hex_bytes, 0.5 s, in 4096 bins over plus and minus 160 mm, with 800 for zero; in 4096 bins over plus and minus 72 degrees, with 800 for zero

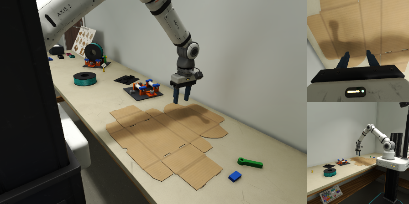R 145 378 765, 0 100 0, -83 0 -55, 53. Base. Camera 1294, 2 46 89, 100 -5 0

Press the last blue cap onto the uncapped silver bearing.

E7F94F8398037F97F1843800800800
